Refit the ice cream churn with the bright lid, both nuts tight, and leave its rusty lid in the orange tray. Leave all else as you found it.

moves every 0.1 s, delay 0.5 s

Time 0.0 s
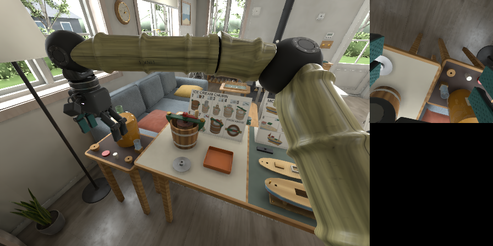C534 R439567335500600500405500531112e559516329 E518535

hold
R500498500
R500493500e500493500
R500487500e500486500
R500481500e500481500
R500476499e500479499
R500474500e500478499
R500477500e500479500
R500480500e500480500
R500482500e500481500
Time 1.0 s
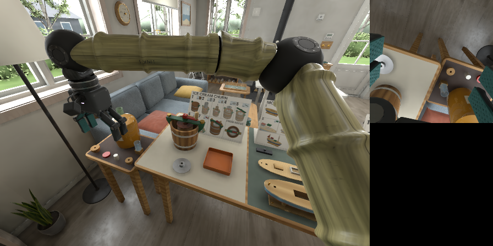C534 R439566336500600500405500531112e559516329 E518535

R500481500e500481500
R500480499e500480500
R500481499e500480500
R500481500e500480500
R500480500e500480500
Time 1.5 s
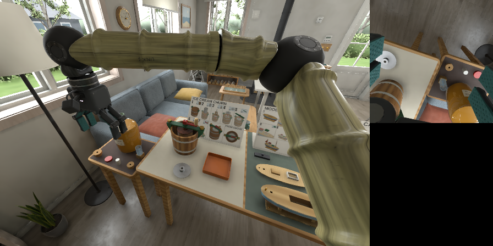C534 R439565335500600500405500531112e559515329 E518535

R500480500e500480500
R500480500e500480500
R500480500e500480500
R500482500e500481501
R500486500e500482502
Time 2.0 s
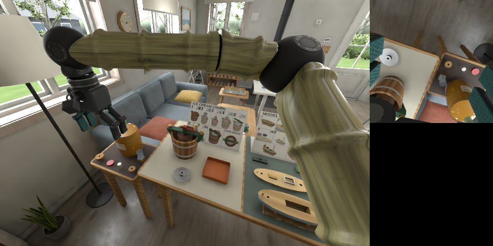C534 R439565335500600500405500531112e559515329 E518535

R500492500
hold
hold
hold
hold
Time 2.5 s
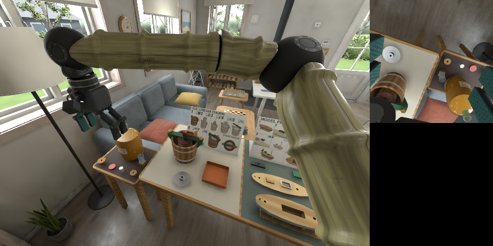C534 R439566335500600500405500531112e559516329 E518535

hold
B503500505
B513500519
R499500501 B525501536
B533501550
R498502503 B536502554
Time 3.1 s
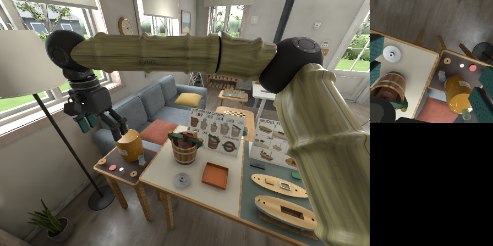C534 R439567335500600500405500531112e559516329 E518535

B533502551
B525501537
B514500518
R502498498
R502498498
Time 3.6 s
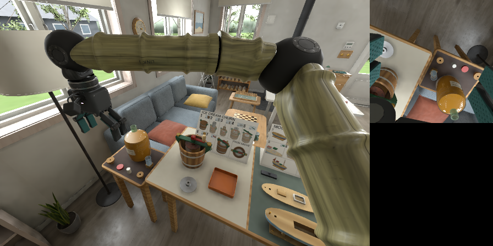C535 R439567335500600500405500531112e556516332 E518535

hold
hold
hold
hold
hold
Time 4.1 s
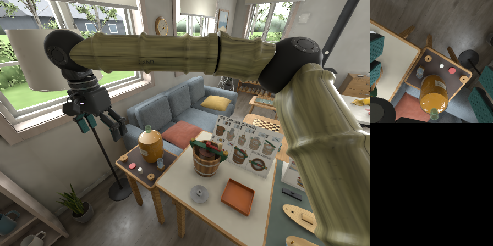C534 R439566335500600500405500531112e558516329 E518535

hold
hold
E495504
E475521
E450542
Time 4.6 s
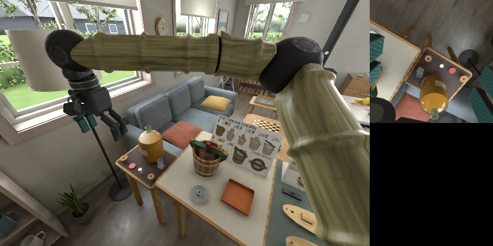C534 R439566335500600500405500531112e559516329 E518535

E433556
E438551
hold
hold
hold
